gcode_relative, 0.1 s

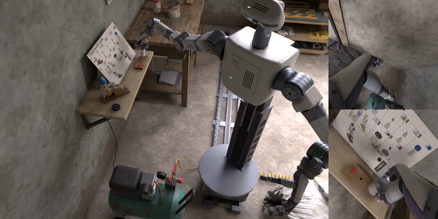R 84 -895 99, 0 0 -100, 78 -62 0, 30, tips 15 15 124, 15 76 125, 6 44 65, -10 41 58, -21 39 53. L 492 410 352, 61 -64 -47, -45 -76 46, 96, tips 15 12 123, 21 -106 124, 4 -106 125, -13 -107 122, -28 -104 102. Base. Camera 984 483 1215, -42 -53 -74, -76 65 -3

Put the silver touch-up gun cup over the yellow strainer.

T1 G91 G1 X13.7 Y8.8 Z6.3 A-0.1 B0.1 C2.9 S14.8
